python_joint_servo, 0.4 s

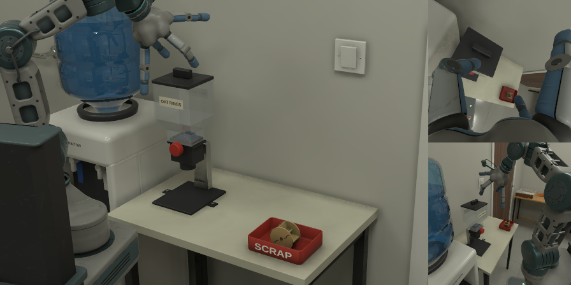R joints -55 119 -15 87 -51 66 113, 431 -109 1220, 52 -34 -78, -55 -83 0, 105, tips 0 -63 157, 124 0 138, 0 61 158, -124 0 138. Torso joints 535. Camera -1155 -788 1659, 87 33 -36, 34 -94 -4
arm.servo_j([-0.953, 2.069, -0.263, 1.512, -0.883, 1.150, 1.977])
arm.gripper.move(0.105)
arm.move_thumb(0.000, -0.063, 0.157)
arm.move_index(0.124, 0.000, 0.138)
arm.move_middle(0.000, 0.061, 0.158)
arm.move_ring(-0.124, 0.000, 0.138)
torso.move(0.535)

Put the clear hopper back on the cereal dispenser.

arm.servo_j([-0.995, 2.139, -0.240, 1.466, -0.920, 1.169, 2.021])
arm.gripper.move(0.110)
arm.move_thumb(0.000, -0.065, 0.157)
arm.move_middle(0.000, 0.064, 0.158)
